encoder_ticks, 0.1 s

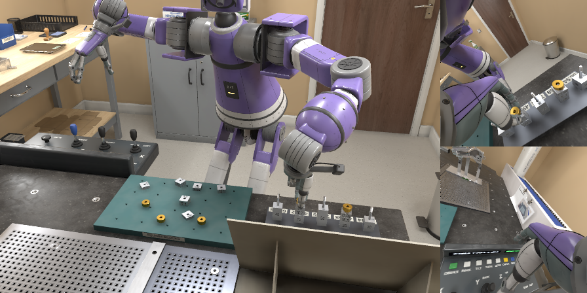R joints 124 97 -71 143 79 -91 61, 350 -333 272, 0 0 -100, 95 -30 0, 96, tips 15 -12 123, 21 106 124, 4 106 125, -13 107 122. L joints 114 59 -105 70 113 -109 -151, 424 403 92, 0 0 -100, 95 30 0, 13, tips 16 -32 124, 24 -60 126, 6 -60 125, -10 -43 55. Torso joints 445. Camera 1225 640 695, -76 -44 -48, -50 87 -1
3460,3146,1242,3675,2949,1011,2747,96,15,-12,123,21,106,124,4,106,125,-13,107,122,3349,2716,858,2843,3331,810,330,13,16,-32,124,24,-60,126,6,-60,125,-10,-43,55,445

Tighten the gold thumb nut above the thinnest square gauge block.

3459,3146,1242,3674,2949,1012,2747,96,15,-12,123,21,106,124,4,106,125,-13,107,122,3350,2708,857,2845,3318,803,316,1,15,-46,120,23,-53,123,6,-53,122,-10,-43,55,445
